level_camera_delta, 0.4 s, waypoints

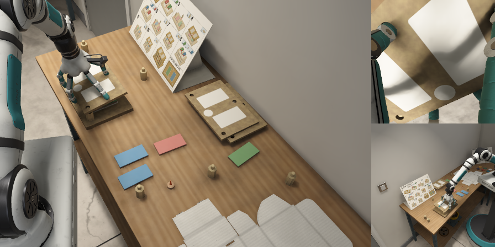R -320 900 912, 11 99 8, -84 14 -53, 136, tips 0 -81 146, 106 -35 135, 42 61 147, -42 60 147, -103 -34 137. Base. Camera 984, 3 77 64, 100 -4 0

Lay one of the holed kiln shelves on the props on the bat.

R500508500500500500485t500543499i494502505m500465498r499465497l502502502 B500500500
